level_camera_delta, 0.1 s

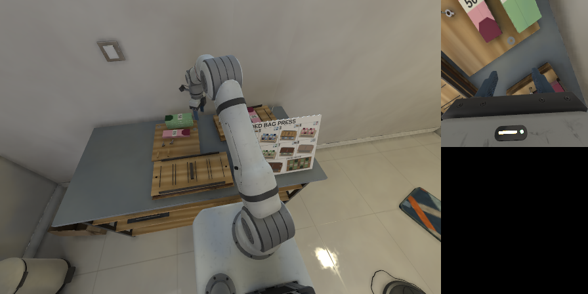R -123 606 696, 0 100 0, 32 0 95, 67. Base. Head -10 53. Camera 755, 0 80 60, 100 0 0

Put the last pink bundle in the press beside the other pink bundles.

R435502486500477501500 B500500500
